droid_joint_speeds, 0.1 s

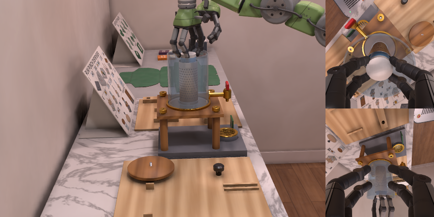R joints 15 37 64 14 102 -151 -106, 639 -197 339, 9 57 -81, -99 15 0, 31, tips 19 -24 146, 18 23 146, -18 24 146, -18 -24 147. L joints -15 65 33 15 62 -150 -48, 672 38 338, 0 0 -100, 58 82 0, 34, tips 19 25 146, 18 -26 146, -18 -26 146, -18 25 146. Torso joints 825. Base. Camera 483 1518 697, 18 -92 -35, -98 -17 -4

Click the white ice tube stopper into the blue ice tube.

[0.00, 0.00, 0.00, 0.00, 0.00, 0.00, 0.00, 0.75, 0.000, 0.000, 0.000, 0.000, 0.000, 0.000, 0.000, 0.000, 0.000, 0.000, 0.000, 0.000, 0.00, 0.03, -0.01, -0.02, 0.00, 0.00, 0.00, 0.85, 0.000, 0.000, 0.000, 0.000, 0.000, 0.000, 0.000, 0.000, 0.000, 0.000, 0.000, 0.000, 0.000, 0.000, 0.000, 0.00]
